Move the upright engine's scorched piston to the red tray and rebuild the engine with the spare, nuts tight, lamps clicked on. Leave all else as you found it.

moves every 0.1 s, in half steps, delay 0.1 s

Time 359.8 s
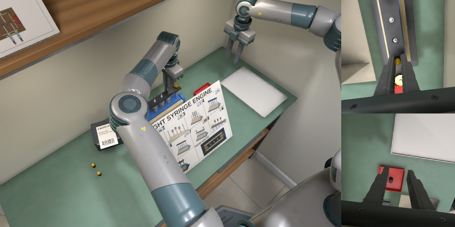C556 R570692457500600500565500424038e641619410 L495703417500600500435500576013e470630335

hold
hold
L499492496500500500520
hold
hold
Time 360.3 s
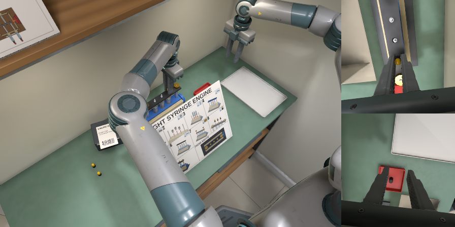C556 R570692457500600500565500424038e641619410 L495703417500600500435500576028e470630335

hold
L500492497
L500476497
L500454497
L499436493
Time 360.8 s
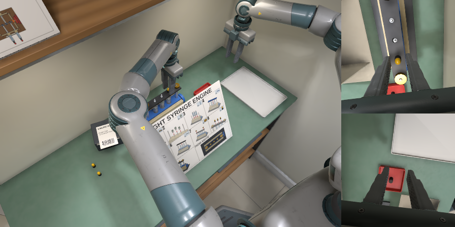C556 R570692457500600500565500424038e641619410 L495700417500600500435500576033e470628335

L490436484
L476450473
L453470456
L432488438
L416496423
